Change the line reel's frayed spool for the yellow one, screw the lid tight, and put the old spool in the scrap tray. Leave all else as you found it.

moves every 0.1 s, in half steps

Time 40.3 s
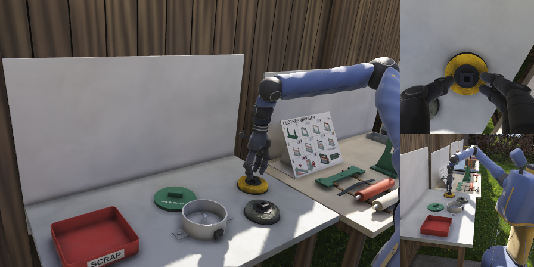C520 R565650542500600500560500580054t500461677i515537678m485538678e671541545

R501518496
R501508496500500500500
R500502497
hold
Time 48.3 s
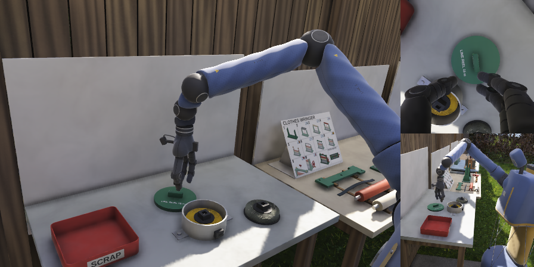C520 R491641503501600499527501596041t500468676i515531678m485531678e597520520

R461532555503462503500e470546518
R478538529501480501500e477540517
R491528508
R501514496
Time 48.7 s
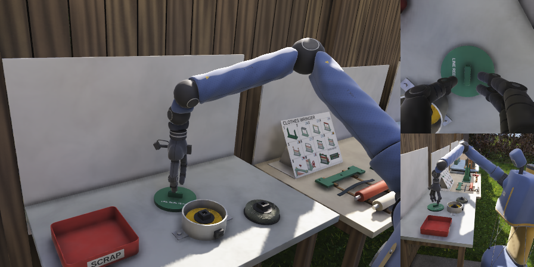C520 R487648509500600499514501599041t500468676i515531678m485531678e592527523

hold
R500498497501500501500
hold
hold
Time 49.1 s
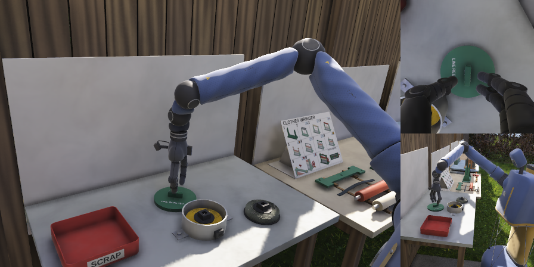C520 R487648509500600500514500599041t500468676i515531678m485531678e593528523

R500504497500498500500
R500510497
R499522499501498499500
R499528499
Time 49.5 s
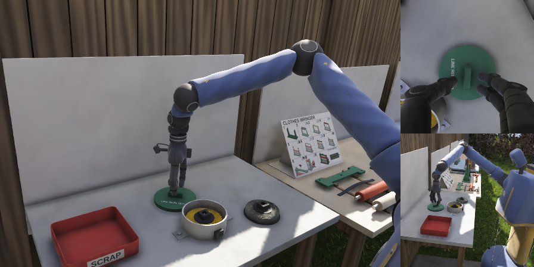C520 R487652509500600500513500599041t500468676i515531678m485531678e591529523

R499526499501498501500
R501518499
R501506499
hold
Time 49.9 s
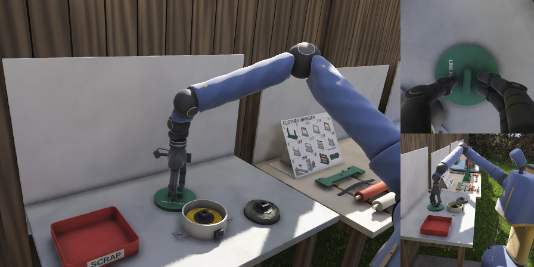C520 R487656510499600500512500599041t500468676i515531678m485531678e591531524

hold
hold
R500498497499500499500t500504500i500496500m500497500
R500500497t500505500i500495500m500496500
Ri500495500m500496500
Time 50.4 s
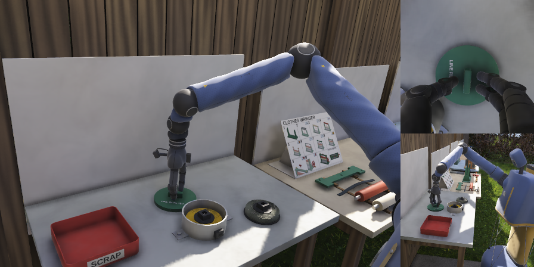C520 R487656509500600500512500599036t500470676i515529678m485529678e590532524

R501500496501500499500t500505500i500495500m500496500
R501498496t500505500i500495500m500496500
Rt500505500i500495500m500496500
Rt500505500i500495500m500496500
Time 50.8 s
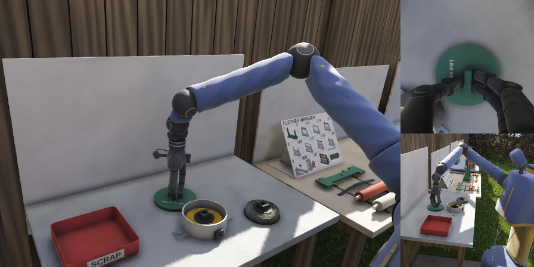C520 R487656509501600500512500599025t500476676i515523678m485525678e590531524

Rt500505500i500495500m500496500
Rt500505500i500495500m500496500
Rt500505500i500495500m500496500
Rt500505500i500495500m500496500
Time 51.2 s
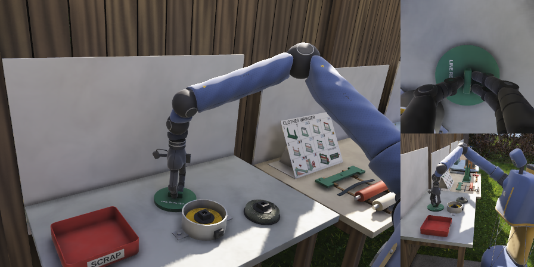C520 R487656509501600500512500599015t500482677i515518678m485520678e590531524

Rt500499500i500500499m500496500
Rm500496501
Rt500502499i500498499m500501500
Rt500512496i500490498m500495498
Rt500522491i500483494m500488494
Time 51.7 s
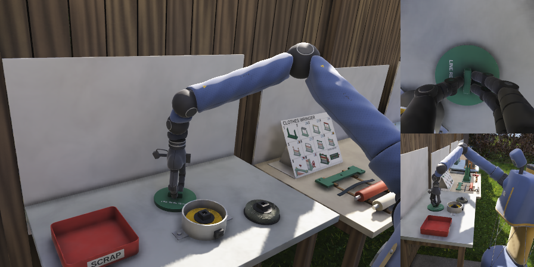C520 R487656509501600500512500599012t500482676i515517678m485518678e590531524

Rt500527487i500479491m500481492
Ri500479491
R500494497t500524488
R500484497
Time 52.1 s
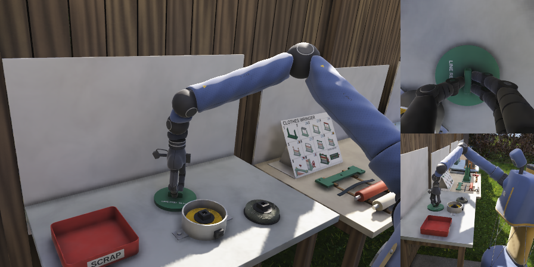C520 R487656509501600500512500599010t500484676i515516678m485517678e590531524

R500470497
R500446497
R503422494
R510412482500492500500
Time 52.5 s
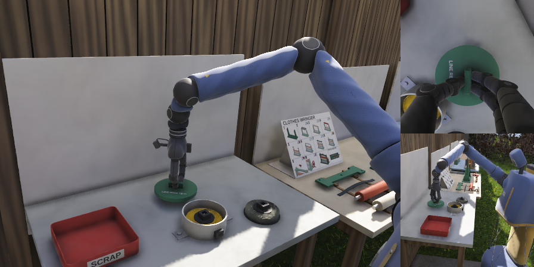C520 R487644509500600500512500599010t500484676i515516678m485517678e592526522

R522418468500480500500
R538448444500460500500e529456481
R552478424500446500500
R559496412500440497500
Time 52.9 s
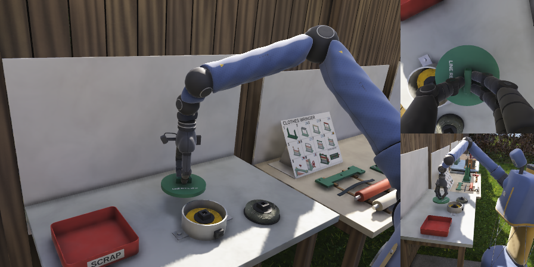C520 R496635496500600500481500598010t500484676i515516678m485517678e599517518

R561498410500438497500
R561500410499438499500
R561498413499440499500
R554502423499446499500e517482492
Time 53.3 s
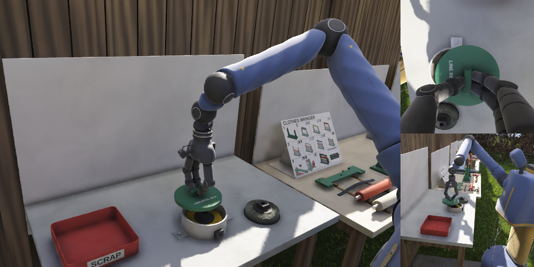C520 R508635478500600501440499580010t500484676i515516678m485517678e605511516

R542508437499456499500e512480486
R523518461499474499500e502492493
R509522483499488499500e494506503
R501514496e494510508
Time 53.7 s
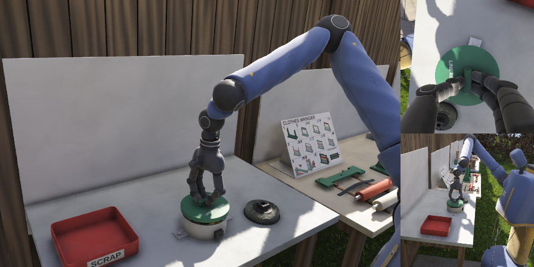C520 R513639472501600501428500569010t500484676i515516678m485517678e606509514

Re498506507
hold
hold
R501504496
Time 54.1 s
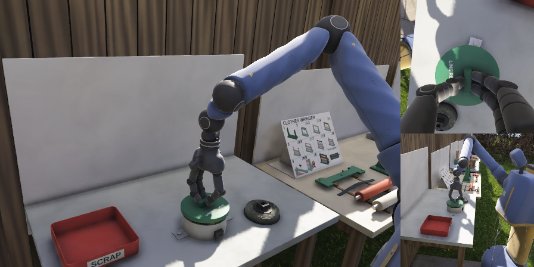C520 R513639472501600500428500569010t500484676i515516678m485517678e606509514

R501510496499500501500
R501514496
R500514497
R500512497
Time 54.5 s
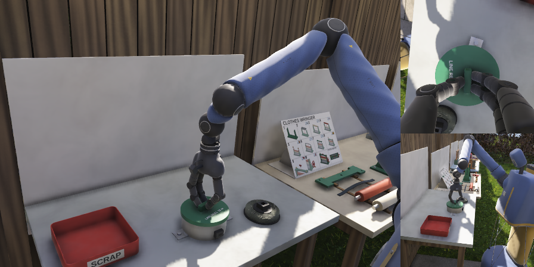C520 R513643472500600499428501569010t500484676i515516678m485517677e605511516

R501508496
R500504494
Rt500523489i500478490
hold
hold
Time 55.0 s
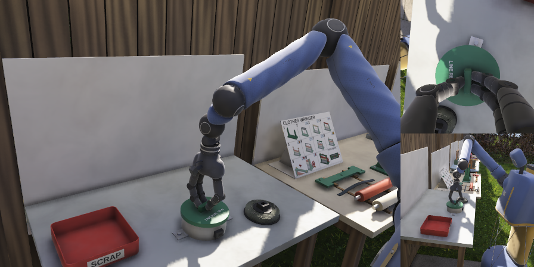C520 R513643472500600500428500569009t500485676i515516678m485517677e604511516

R500502494500524500500
R500502494500552500500e497512511
R499502496500576500500
R499502496500592500500
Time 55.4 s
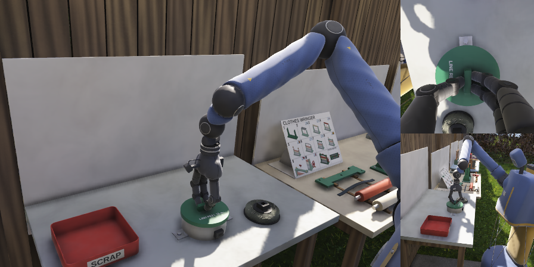C520 R513643472500600500461500592009t500485676i515516678m485517677e604513517

R499502496500598500500e495526521
R499502496499600501500
R499502496499600501500e497526520
R499502496499600499500
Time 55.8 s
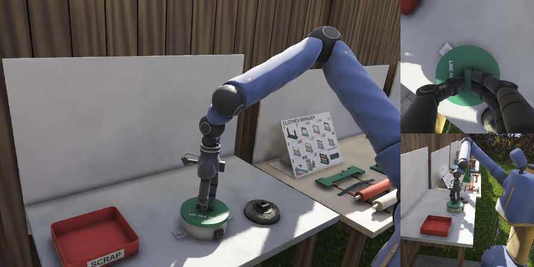C520 R513643472500600500532500595009t500485676i515516678m485517677e604517521

R499502496499600499500
R500502497500600500500e497524517
R500502497500600500500
R500502497500600500500
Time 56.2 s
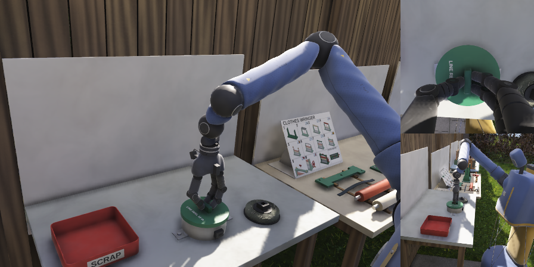C520 R513643472500600500587500550009t500485676i515516678m485517677e602522524

R500502497499600501500e500524517
R500502497500600500500
R500502497500600500500
R500502497500600500500e497524517
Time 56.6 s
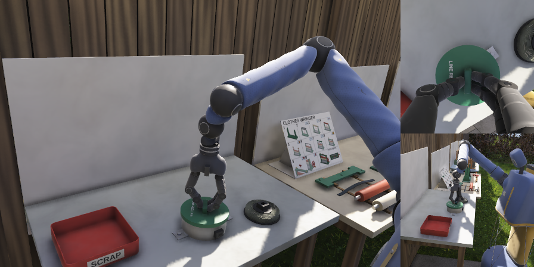C520 R513644472500600500598500480009t500484676i515516678m485517677e602526527

R501502499500600500500
R501502499500600500500e497522514
R501502499500600500500
R503502497500602500500e500522514
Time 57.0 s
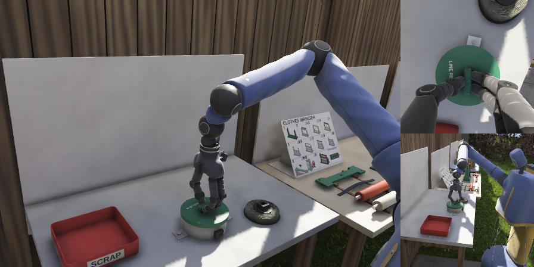C520 R513644472500600500560500420009t500484676i515516677m485517677e601529529

R503502497500602500500
R501502496500600500500
R501502496500600500500e498520513
R501502496500600500500
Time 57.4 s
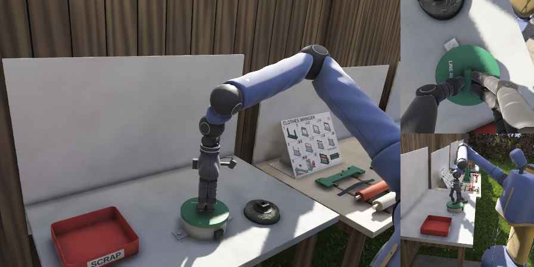C520 R513644472500600500491500400009t500484676i515516677m485517677e601533531

R501502496500600500500
R501502496500600500500e498522513
R501502496500596500500
R501502496500594500500e498514507
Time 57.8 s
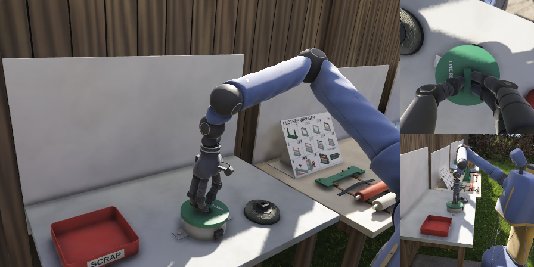C520 R513644472500600500429500430009t500484676i515516677m485517677e600536533

R501502496500592500500e504488496
R501502496500592500500e504482493
R500502494500592500500
R501502496497596500500e500516508
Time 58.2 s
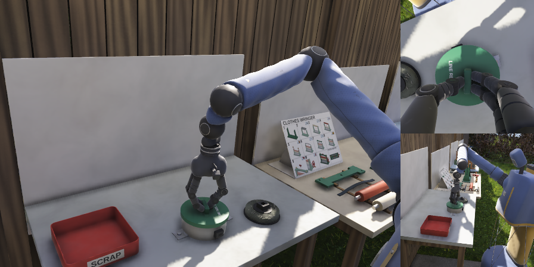C520 R513644472500600500401500489009t500484676i515516677m485517677e600534532

R500502494497596500500
R500502494500586500500e503488494
R500502494500570500500e509452475
R500502494500544500500e509454475
